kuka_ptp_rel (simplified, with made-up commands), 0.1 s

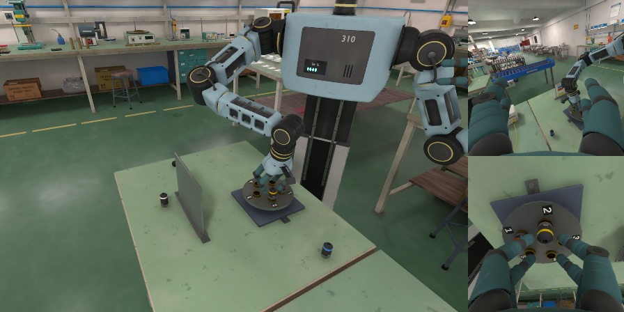R joints 62 25 -93 105 -110 95 -55, 322 -75 92, -18 -20 -96, 74 -67 0, 34, tips 19 -25 131, 19 25 131, -19 25 131, -19 -25 131. L joints -1 22 61 135 -57 99 -128, 309 291 476, 49 -87 -7, -87 -48 -16, 112, tips 19 66 131, 19 -66 131, -19 -66 131, -19 66 131. Torso joints 794. Base. Camera 975 134 596, -76 -40 -51, -47 88 2

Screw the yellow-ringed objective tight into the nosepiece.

R: PTP_REL {A1 1.62, A2 -0.51, A3 -2.19, A4 1.03, A5 -1.54, A6 -0.48, A7 -8.70}
R: GRIP(33.5)
